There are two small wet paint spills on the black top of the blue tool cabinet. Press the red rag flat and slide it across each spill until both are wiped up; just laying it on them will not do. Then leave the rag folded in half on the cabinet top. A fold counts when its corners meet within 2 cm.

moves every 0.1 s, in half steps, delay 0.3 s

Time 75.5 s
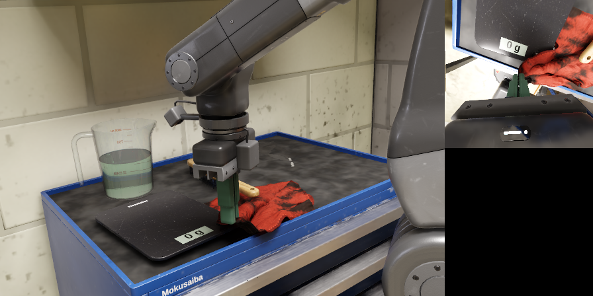C517 R497575402500600500547500588002e552458354

R498500499
R498498499
hold
R499496498
R499480502
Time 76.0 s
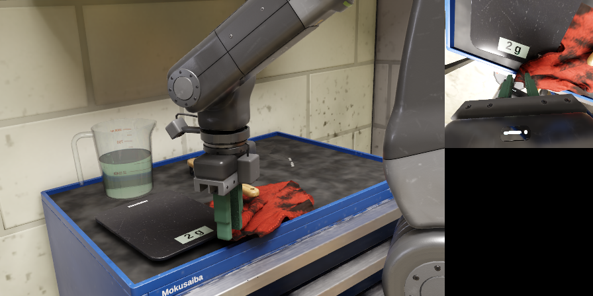C517 R497578402499600500547500588030e549458356

R501464510500496500503
R503464520500484500500
R504476528500470500506
R500490531500464500500
R500498529502464499503
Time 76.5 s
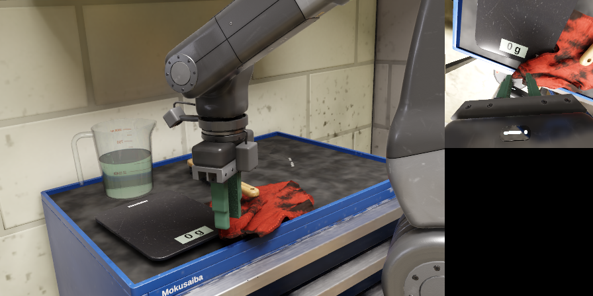C517 R497573403499600500545500589030e551458354

R501502527502464499500
R503502526500464500503
R501502527500464500500
R502502529500466500500
R502500529500466500500
